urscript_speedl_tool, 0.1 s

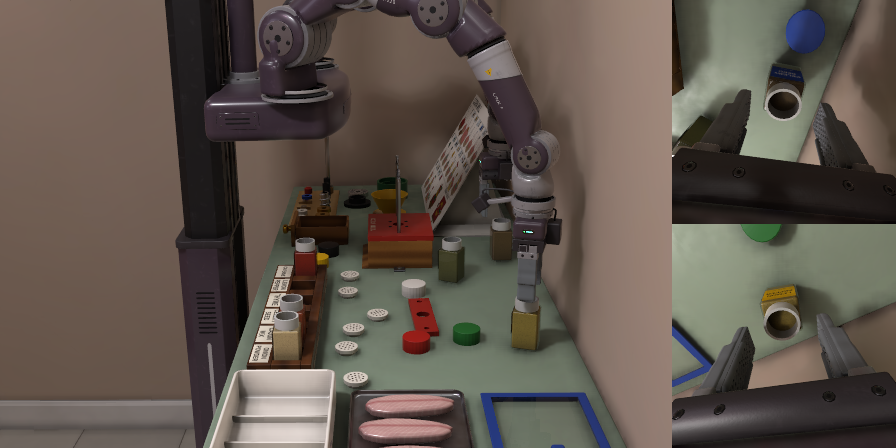R 305 537 1311, 0 100 0, 33 0 94, 64. L 339 539 1740, -1 100 0, 100 1 -1, 64. Base. Camera 649, -1 31 95, 100 3 0

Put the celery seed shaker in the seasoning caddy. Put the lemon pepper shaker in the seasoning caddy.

speedl(in_tool([0.001, -0.003, 0.113, 0.00, 0.00, 0.00]), a=5) # right
rq_move(81) # right
speedl(in_tool([-0.009, 0.004, 0.110, 0.00, 0.00, 0.00]), a=5) # left
rq_move(81) # left
set_base([0.000, 0.000, 0.00])
